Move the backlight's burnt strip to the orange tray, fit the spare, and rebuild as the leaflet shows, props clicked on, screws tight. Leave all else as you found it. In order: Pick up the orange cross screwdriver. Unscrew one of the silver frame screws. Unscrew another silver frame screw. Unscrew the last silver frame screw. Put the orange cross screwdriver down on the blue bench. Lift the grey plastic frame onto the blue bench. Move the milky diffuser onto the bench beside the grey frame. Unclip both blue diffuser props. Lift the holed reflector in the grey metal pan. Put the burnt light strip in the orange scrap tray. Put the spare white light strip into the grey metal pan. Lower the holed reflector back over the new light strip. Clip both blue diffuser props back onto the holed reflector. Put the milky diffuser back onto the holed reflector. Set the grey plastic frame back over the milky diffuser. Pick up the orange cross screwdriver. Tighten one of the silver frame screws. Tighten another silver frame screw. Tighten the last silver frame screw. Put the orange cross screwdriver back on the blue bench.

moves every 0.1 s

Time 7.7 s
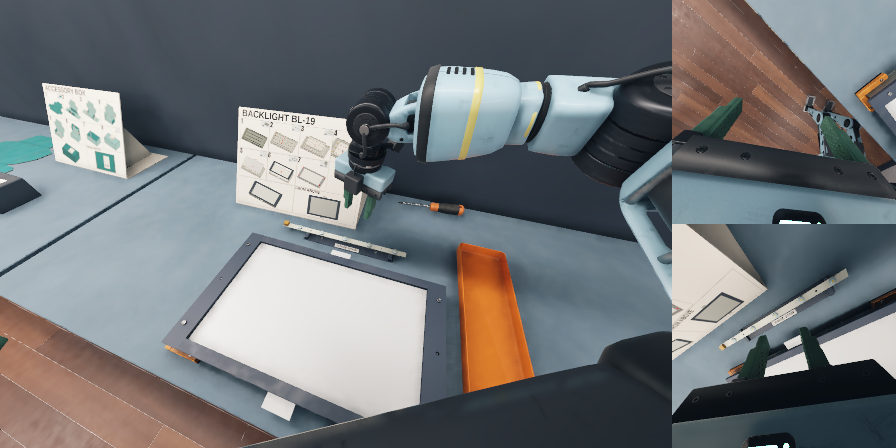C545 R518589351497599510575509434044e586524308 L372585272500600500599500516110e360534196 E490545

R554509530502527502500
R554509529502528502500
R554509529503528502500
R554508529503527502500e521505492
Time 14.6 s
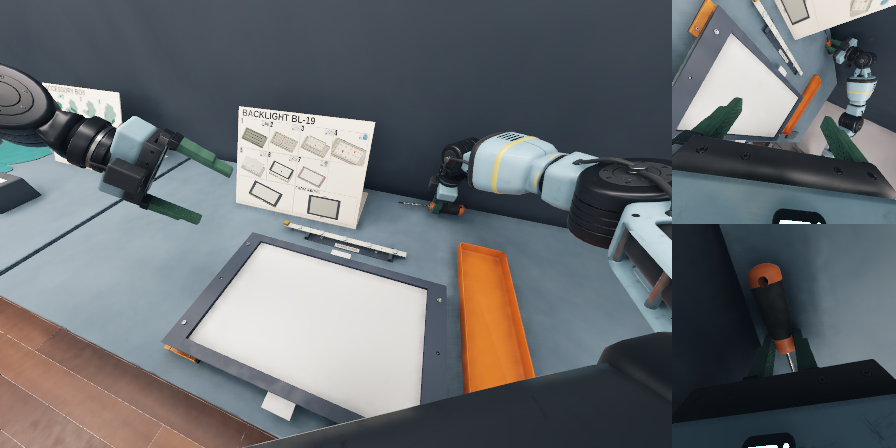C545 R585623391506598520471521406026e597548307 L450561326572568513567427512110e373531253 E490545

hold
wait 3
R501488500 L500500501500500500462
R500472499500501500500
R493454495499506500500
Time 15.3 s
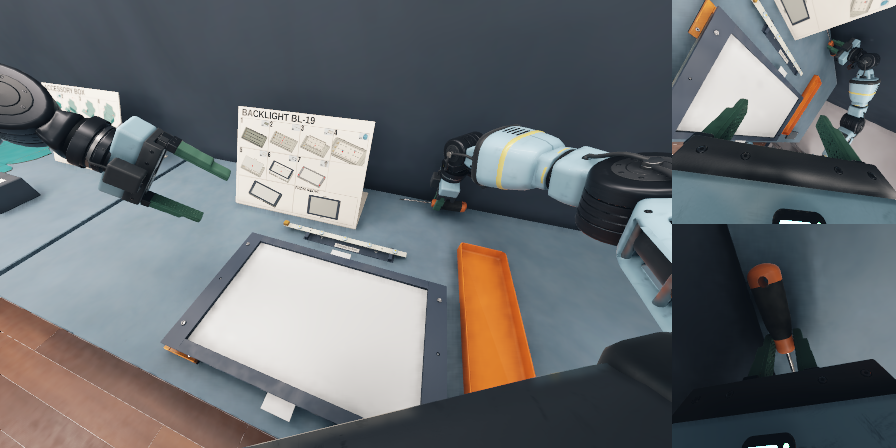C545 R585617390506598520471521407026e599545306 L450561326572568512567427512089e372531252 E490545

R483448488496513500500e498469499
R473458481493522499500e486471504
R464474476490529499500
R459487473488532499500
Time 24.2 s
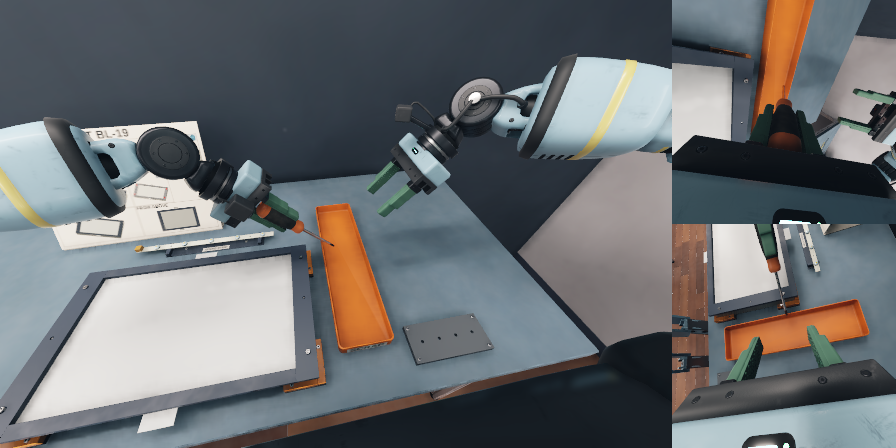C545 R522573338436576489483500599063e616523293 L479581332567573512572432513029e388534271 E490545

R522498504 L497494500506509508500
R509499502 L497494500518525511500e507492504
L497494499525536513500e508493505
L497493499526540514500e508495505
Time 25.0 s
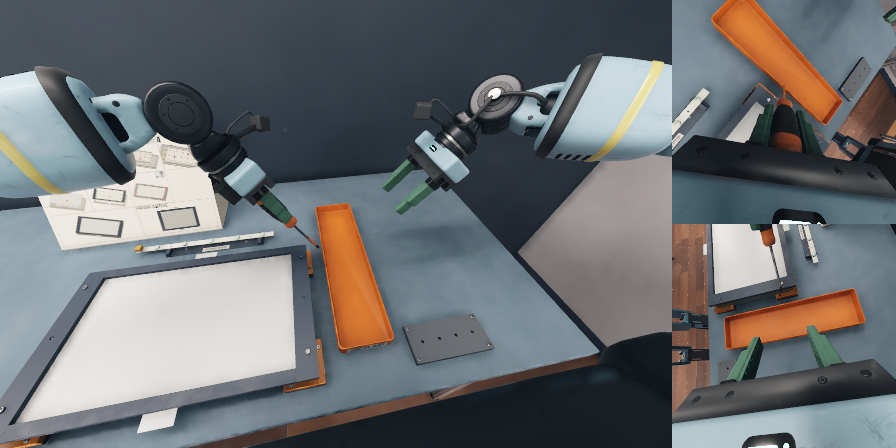C545 R530573339437577489483500599063e619524291 L476576331544589507552481416029e395528275 E490545

L496491500518545514500e512493506
L496494499516546513500e513495507
L497495500514547513500e514495507
L497495500513548513500e513495506
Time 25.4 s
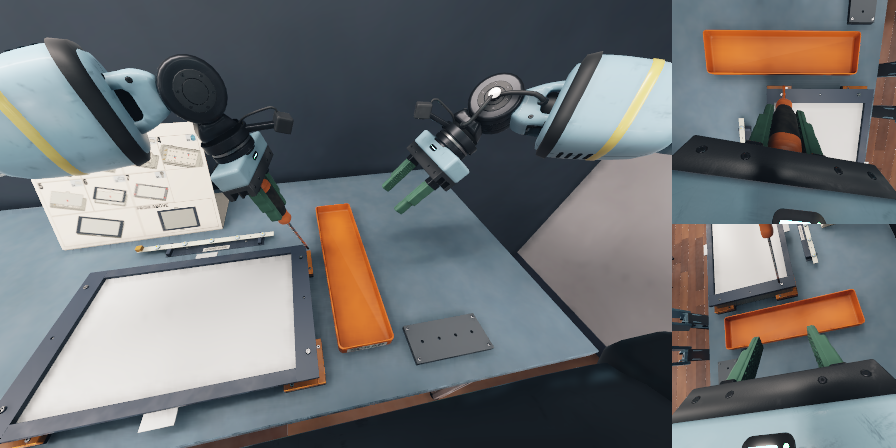C545 R530573340437577489483500599063e618523291 L475573331529596504486509401029e401526278 E490545

L497497499511548512500e512498506
L496498499509548511500
L497498500508548510500e511498505
R500500500 L498500499506549509500
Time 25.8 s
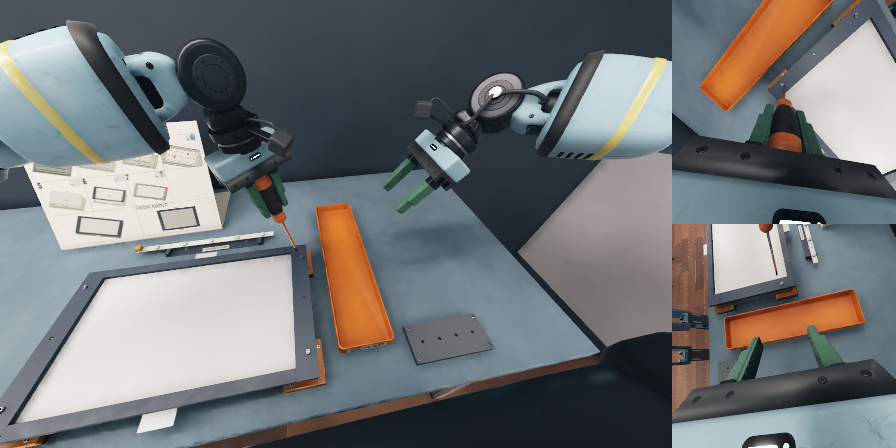C545 R530572340437577489483500599063e619523291 L473571331517599502429514431029e406525280 E490545

L497501499505549508500e509498504
L498503500504549507500
L498502500503549506500
L498502500502549505500e505504503
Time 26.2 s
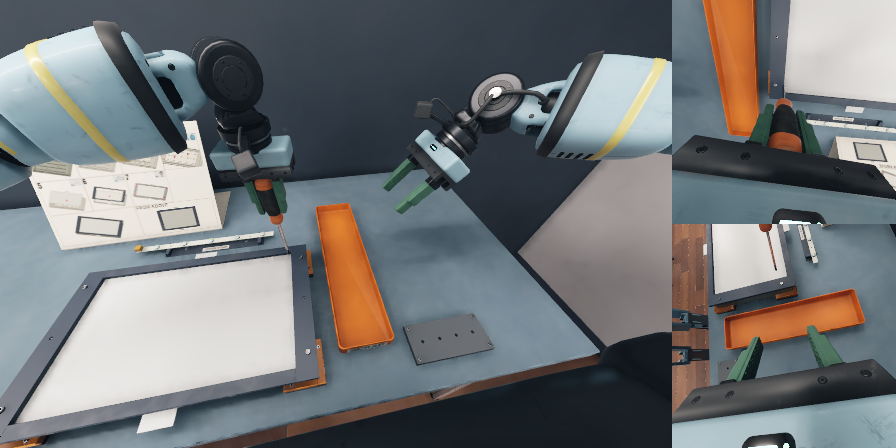C545 R530572340437577489483500599063e619523291 L472572330505600501400505508029e409525282 E490545

L499503500501542504500
L499502500500528503500
L499502499500515502500
hold
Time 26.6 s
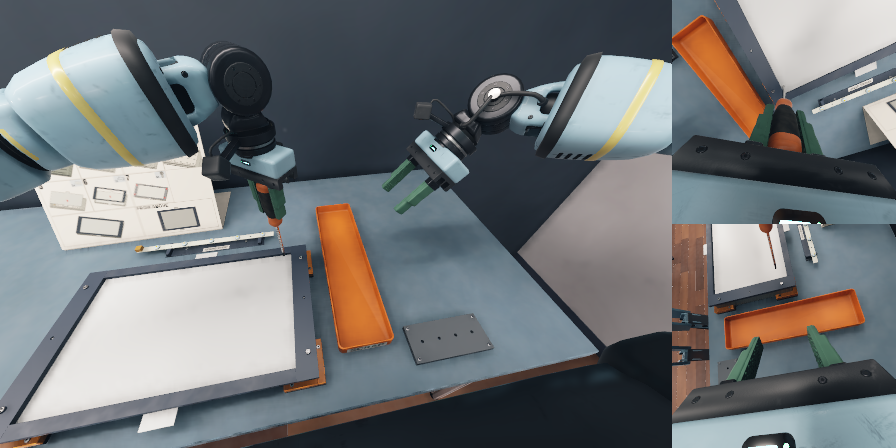C545 R530573340437577489483500599063e618523291 L472574330501600500414500551029e411527283 E490545

L500500500500501500500
hold
hold
hold
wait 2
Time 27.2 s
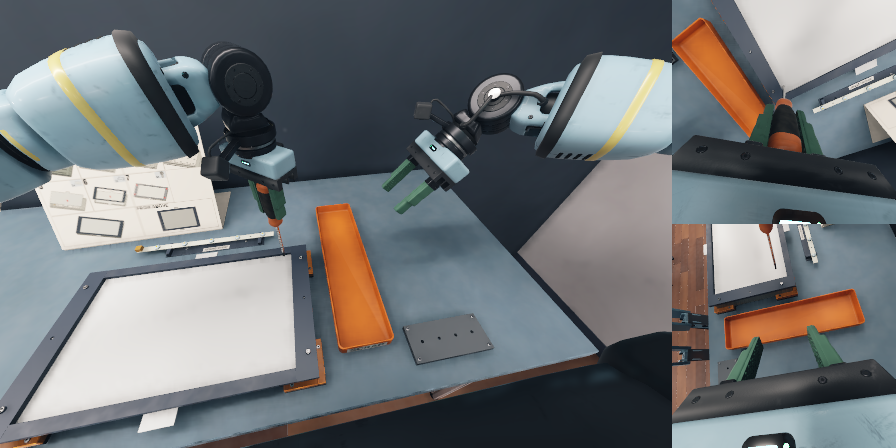C545 R530573340437577489483500599063e618523291 L472574330501600500415500552029e411527283 E490545

L507500504
L515501507
L520502509e521498507
L519503509e520498506
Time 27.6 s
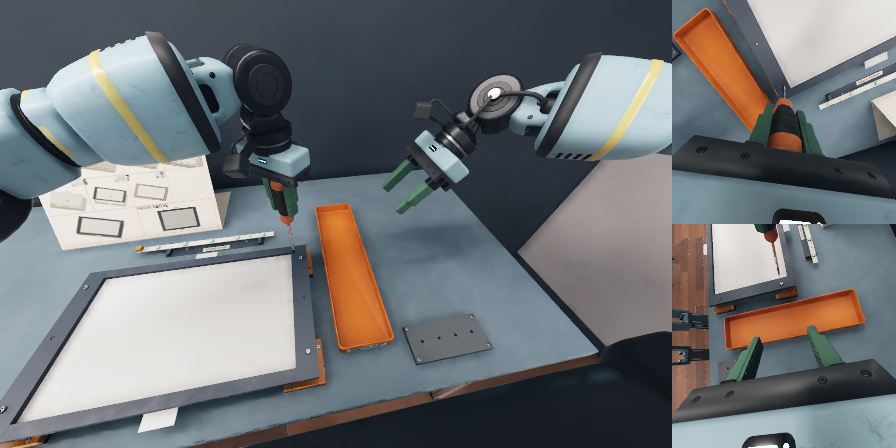C545 R530573340437577489483500599063e618523291 L478574334500600500415500552029e417527285 E490545

L513505505
L505508501
L501505499
hold
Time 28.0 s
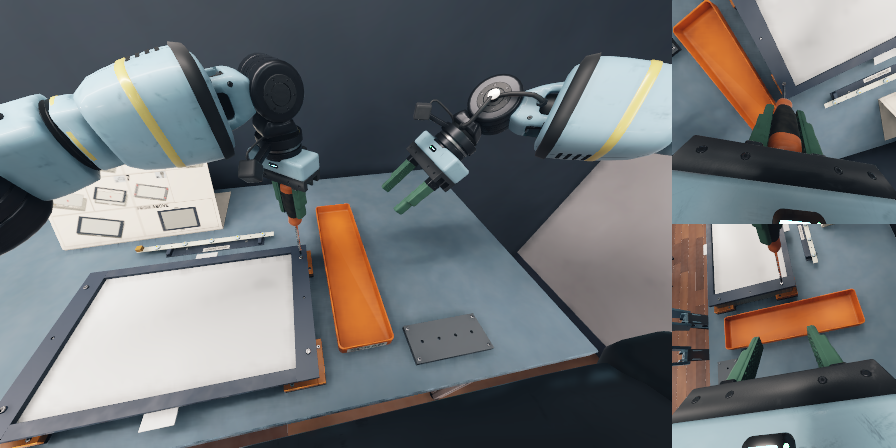C545 R530573340437577489483500599063e619523291 L480577334500600500414500552029e420528287 E490545

L500500500
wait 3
L500500500
L500502500
L500504499
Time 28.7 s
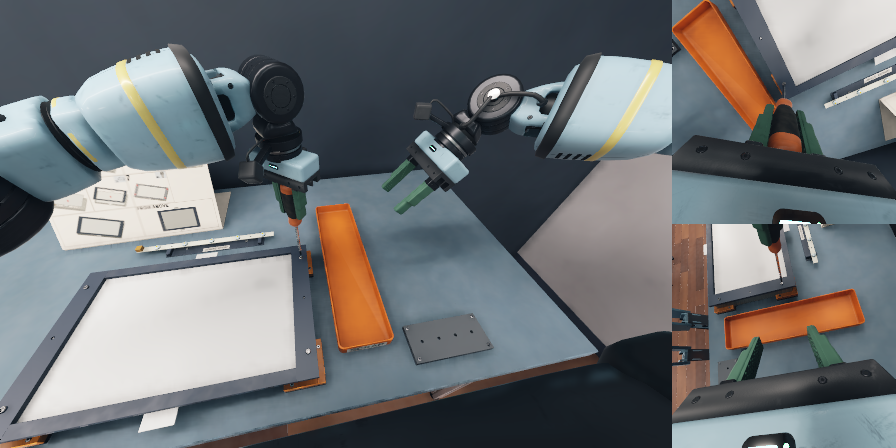C545 R530573340437577489483500599063e618523291 L480577334500600500415500552029e420528287 E490545

L499504499
L499503499
L500503499
L500503499
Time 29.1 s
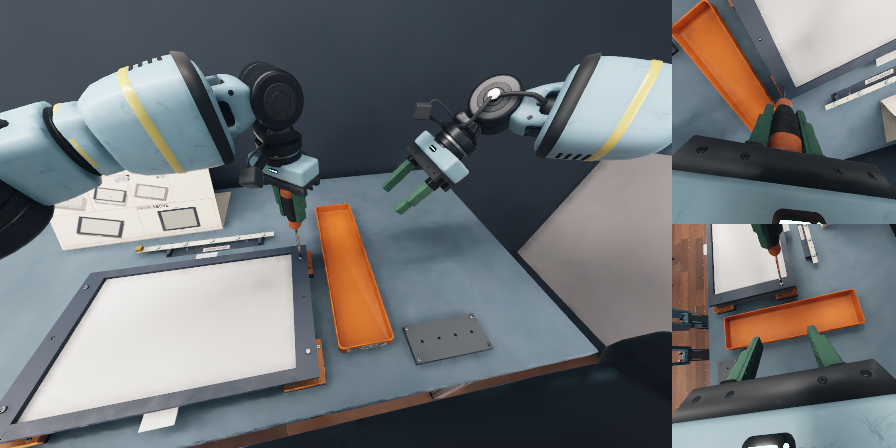C545 R530573340437577489483500599063e618523291 L480579334500600500415500552029e419529287 E490545

L500503499
L500503499
L500500500500500500500
hold
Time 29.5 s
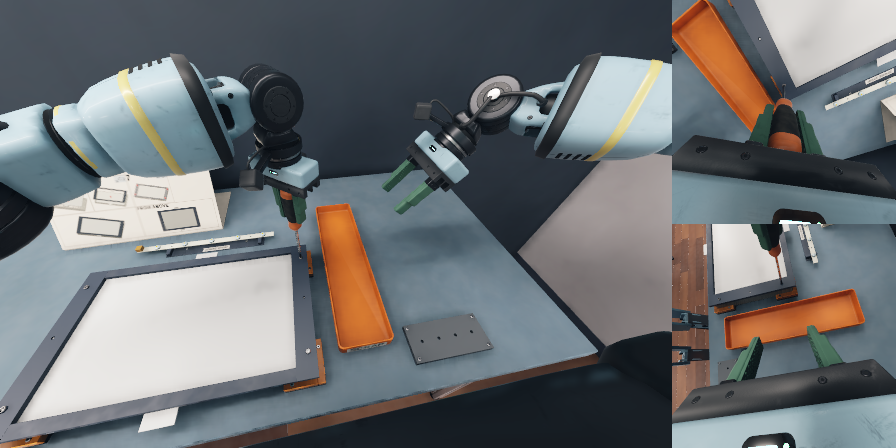C545 R530573340437577489483500599063e618523291 L480580334501600501414500552029e419530287 E490545

hold
hold
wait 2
L500500500499496500500
L500501501499475500500
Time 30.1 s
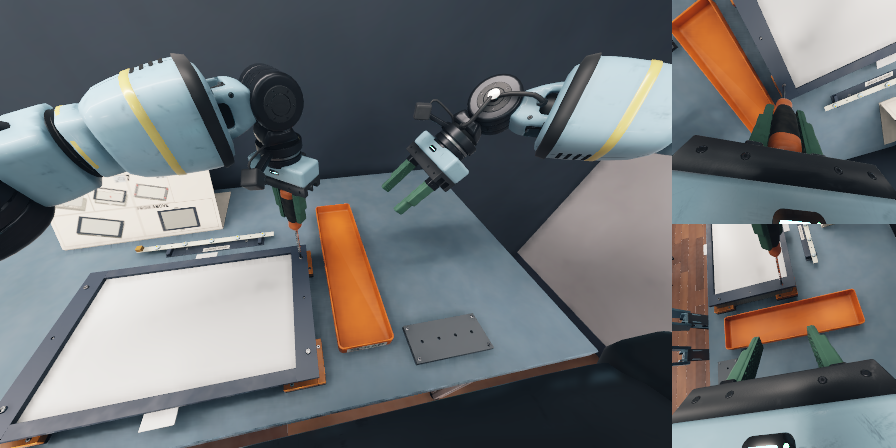C545 R530573340437577489483500599063e618523291 L480580334500600500411500546029e419530287 E490545

L499502501499453500500
L499503500499444500500e500495499
L499503499500443500500
L499503498500443500500
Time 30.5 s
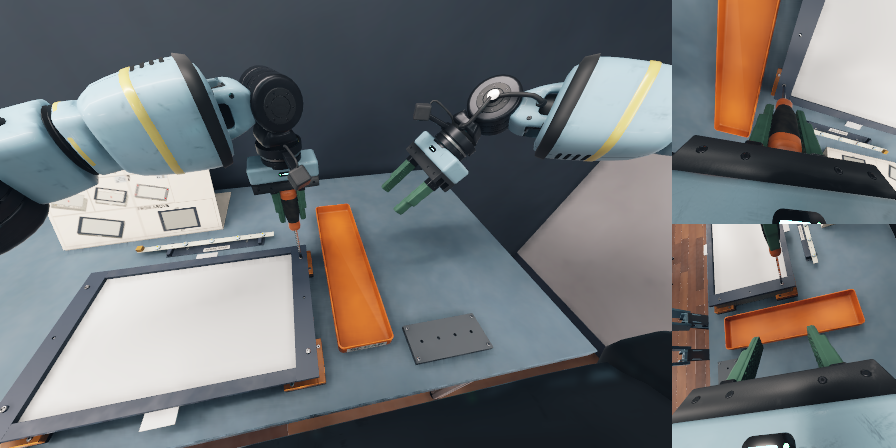C545 R530573340437577489483500599063e618523291 L480580334500600500403500476029e419528287 E490545

L499502497499443500500e498494498
L498502497499443500500
L498502497499441500500
L498502498498440500500e499495498
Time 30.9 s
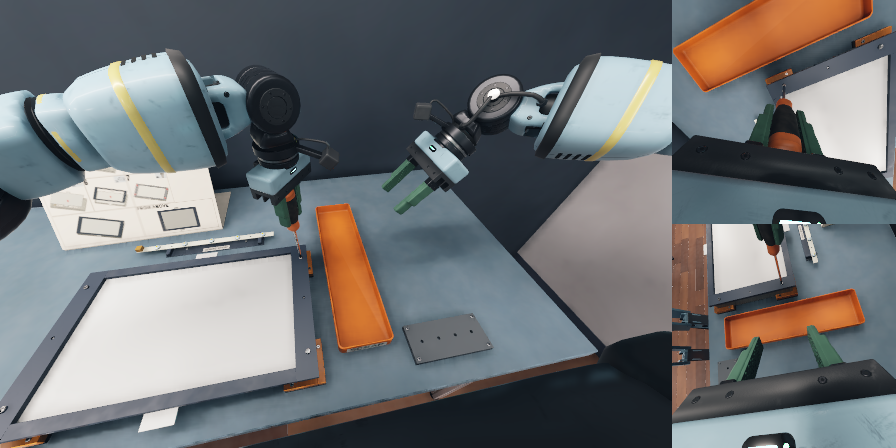C545 R530573340437577489483500599063e618523291 L479580333501600501466501406029e418526286 E490545

L498502499498440500500
L499502499498441500500e503491499
L500502499499441501500
L502502499499440501500
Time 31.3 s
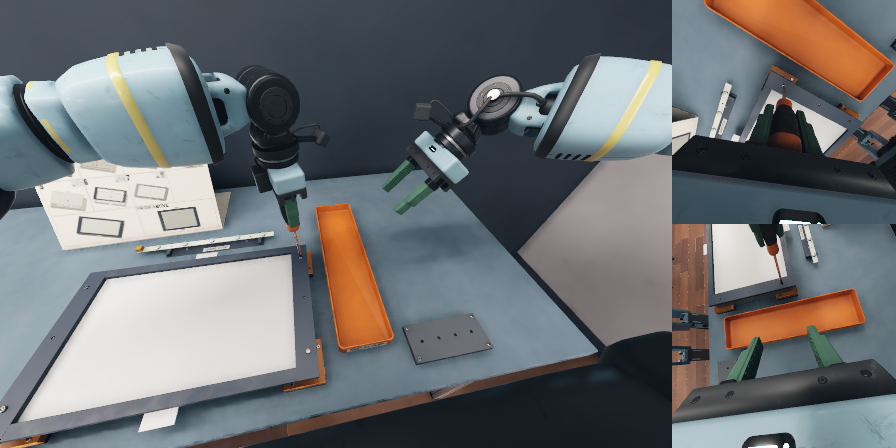C545 R530573340437577489483500599063e618523291 L479580333501600500552500415029e418522285 E490545

L502502500499440501500e505493500
L502502499499440500500
Re500500500 L501502499499441500500e503490497
L501502499499441500500
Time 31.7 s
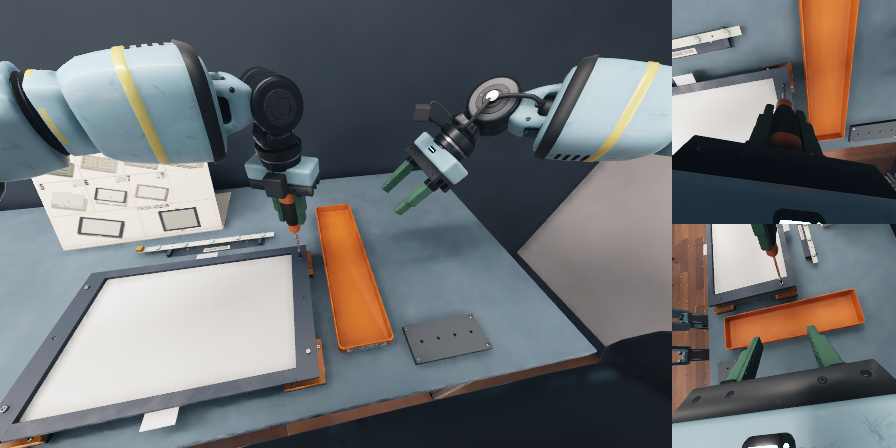C545 R530573340437577489483500599063e618523291 L480580333501600500599499487029e420519284 E490545

L502502499499441500500e504490497
L502502500499440500500
L502502500499440500500
L501502501499441500500e507490498
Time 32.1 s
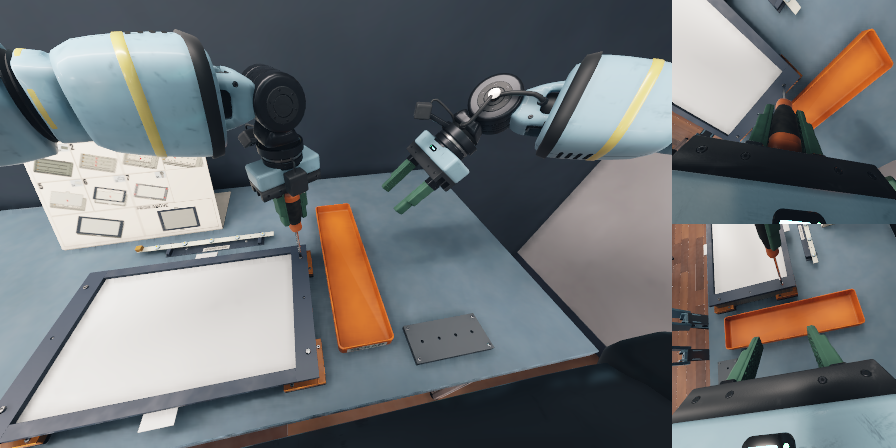C545 R530573340437577489483500599063e618523291 L481579333500600500571500570029e422515283 E490545

L501502501499443500500
L501498500499461500500
L500494499
L500492499499517500500e499499499
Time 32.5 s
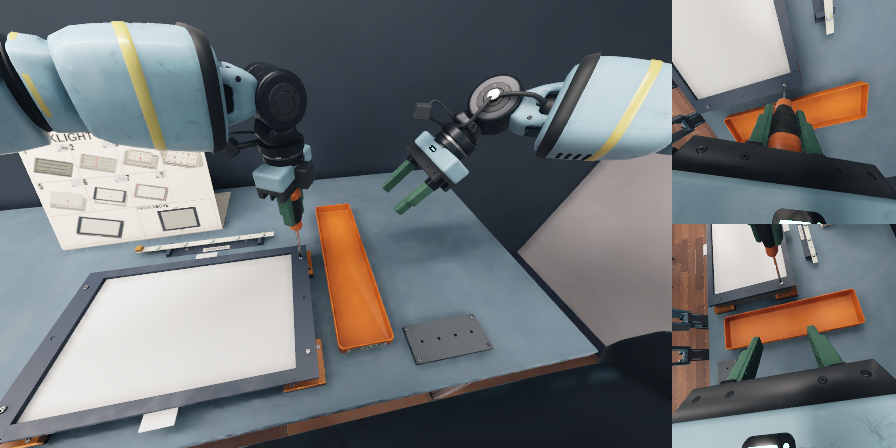C545 R530573340437577489483500599063e618523291 L481579333500600500534500594029e424511282 E490545

L500494499500543500500e497504501
L499498499501556500500e494508502
L498500499500559500500
L498500499500559500500e495510503
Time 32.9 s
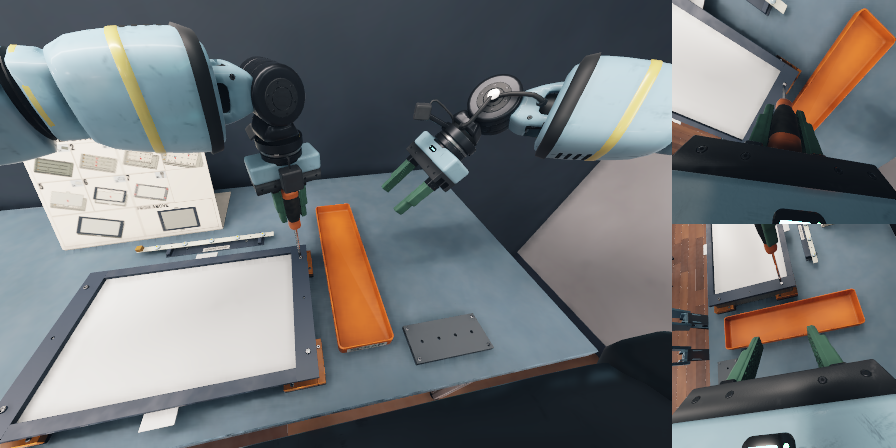C545 R530573340437577489483500599063e618523291 L480577332500600500593500535029e422515283 E490545

L499500499500559500500
L499500499500560500500e495510502
L498501500500559500500
L498501501500559500500e496508501
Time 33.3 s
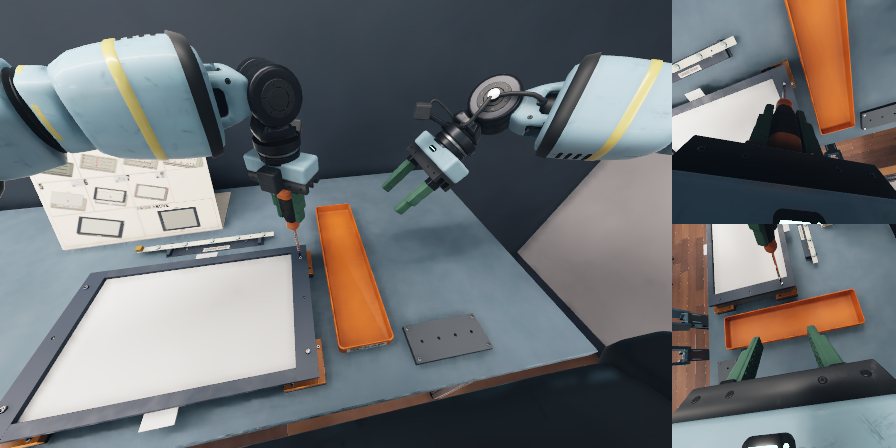C545 R530573340437577489483500599063e618523291 L480578332500600500591500459029e419519284 E490545

L498501501500559500500
L499500502501559500500e498507502
L499500501500559500500
L499500501500559500500e498507501
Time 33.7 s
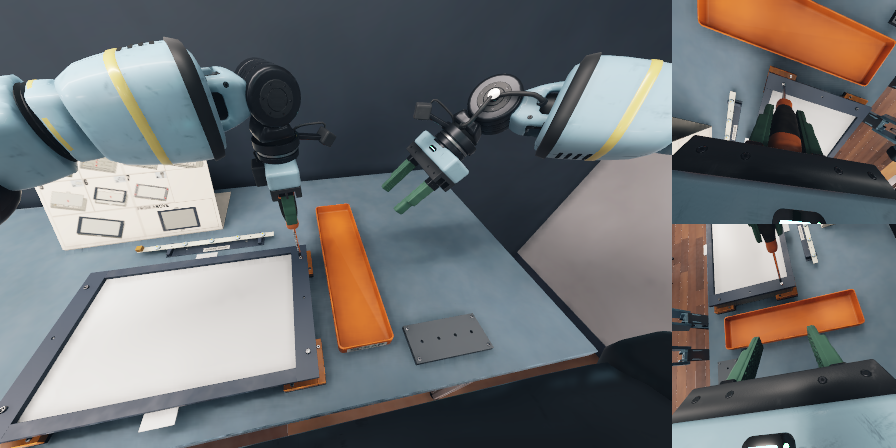C545 R530573340437576489483500599063e618523291 L479578333500600500525500403029e419523285 E490545

L499501502500557500500
L500500502501557500500e500507502
L501501501501557500500
L501500501500557500500e501503501
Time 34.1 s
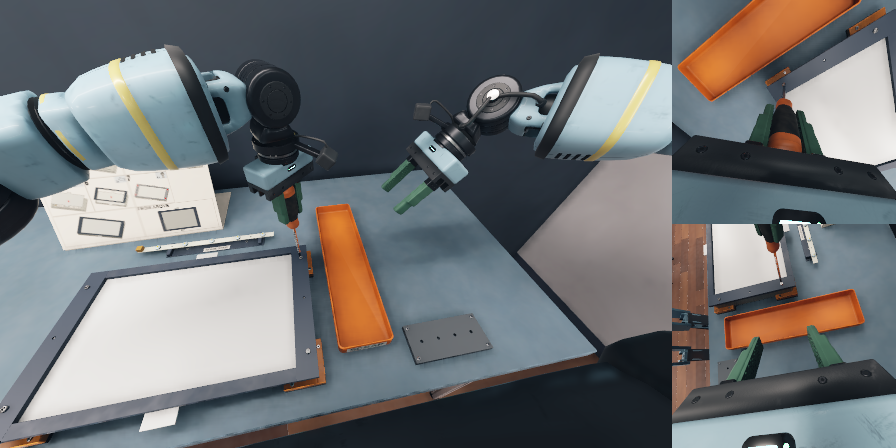C545 R530573340437577489483500599063e618523291 L479579333500600500435500424029e418526286 E490545

L501501501500557500500
L501499502501557500500
L501499501501558500500e500505501
L502501500500559500500
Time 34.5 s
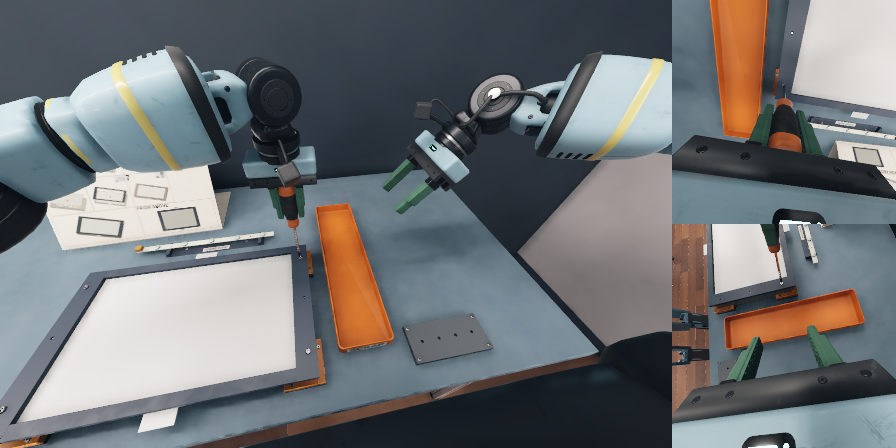C545 R530573340437577489483500599063e618523291 L480578334500600500400500501029e419528286 E490545

L503501500500560500500e502503501
L501503500500546500500
L500504500500522500500
L500506500500506500500
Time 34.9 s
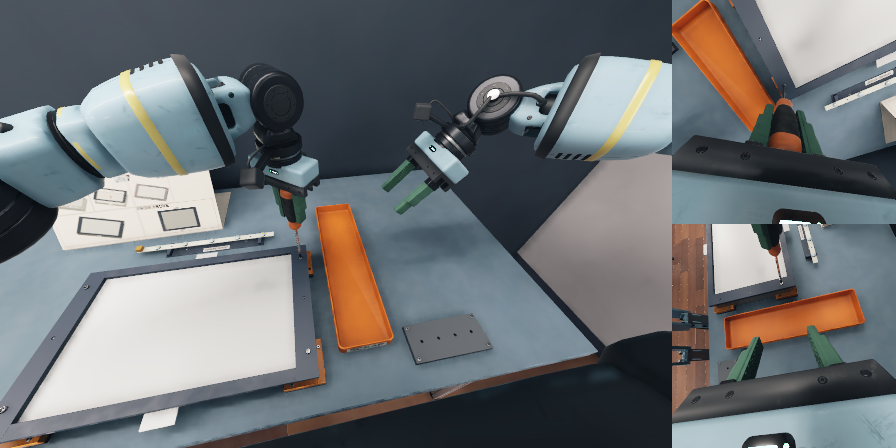C545 R530573340437577489483500599063e618523291 L480580334501600500414500552029e419530287 E490545

hold
hold
L499502500499475500500
L499502501499450500500e501497500
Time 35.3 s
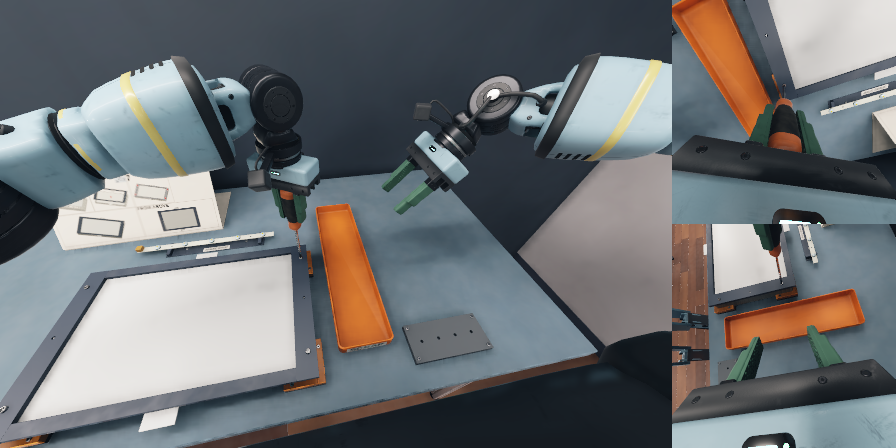C545 R530573340437577489483500599063e618523291 L480580334501600500404501529029e419531287 E490545

L498502500499440500500
L499502499500440501500e500495499
L499502499500441501500
L499502499499442500500e500494499
